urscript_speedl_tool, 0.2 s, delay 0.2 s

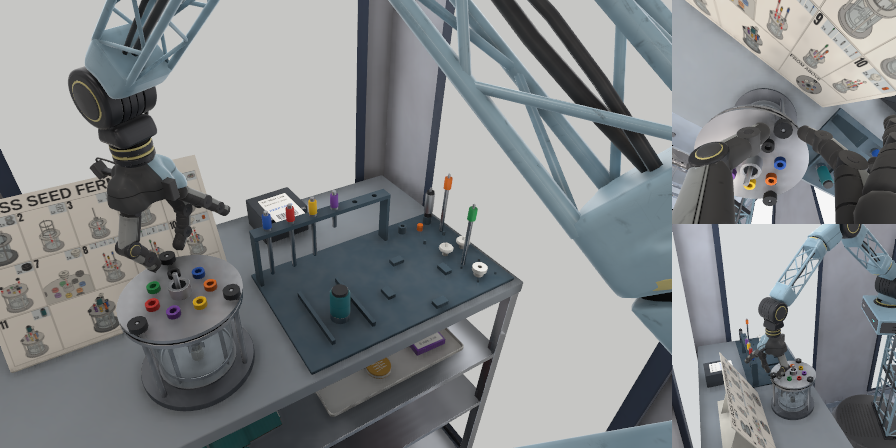R -298 486 616, 2 100 2, 46 -3 89, 37, tips 0 -31 176, 30 124 157, 0 29 178, -30 125 157. Camera 690, -1 58 82, 100 1 0

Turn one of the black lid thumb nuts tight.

speedl(in_tool([0.001, 0.002, 0.010, 0.00, 0.00, 0.00]), a=5)
rq_move(194)
set_thumb([0.000, 0.000, 0.000])
set_index([0.000, 0.000, 0.000])
set_middle([0.000, 0.000, 0.000])
set_ring([0.000, 0.000, 0.000])
